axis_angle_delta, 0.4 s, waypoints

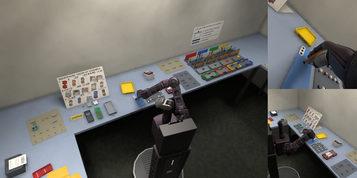R 486 77 871, 18 -2 -98, 98 5 17, 1, tips 12 32 104, 20 46 106, 5 45 105, -9 36 47, -18 35 43. Base. Camera -716 481 2276, 67 -20 -72, -27 -96 1

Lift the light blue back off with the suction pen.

position: -0.2 0.1 -0.9; rotation: -0.09 -1.00 -0.02 2.0; gripper: 0.0; thumb: 0.0 0.9 -0.3; index: -0.2 -0.7 -0.3; middle: 0.0 -0.4 -0.2; ring: 0.0 0.0 0.0; little: 0.0 0.0 0.0
